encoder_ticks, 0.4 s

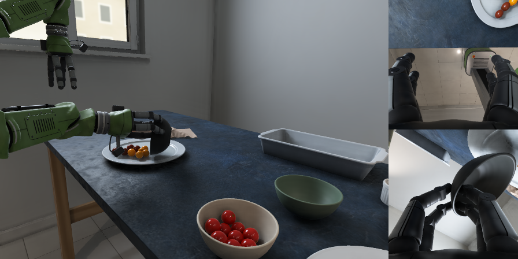R joints -47 28 18 38 79 67 130, 684 148 1022, 97 -18 -16, 7 85 -52, 0, tips 19 -7 146, 18 6 145, -18 11 145, -18 -4 145. L joints 31 18 87 12 106 164 164, 503 448 1134, -2 -2 -100, -3 -100 2, 126, tips 18 74 147, 18 -74 147, -18 -74 147, -18 74 147. Torso joints 779. Camera 299 -437 1189, 65 72 -24, 75 -67 3
1509,2371,2254,2485,2952,2814,3524,0,19,-7,146,18,6,145,-18,11,145,-18,-4,145,2398,2249,3037,2185,3256,3914,3909,126,18,74,147,18,-74,147,-18,-74,147,-18,74,147,779

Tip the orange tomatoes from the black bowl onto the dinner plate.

1518,2325,2257,2525,2888,2747,3543,0,18,15,133,18,-25,124,-17,-18,130,-17,22,130,2398,2249,3037,2186,3256,3913,3909,126,18,74,147,18,-74,147,-18,-74,147,-18,74,147,779
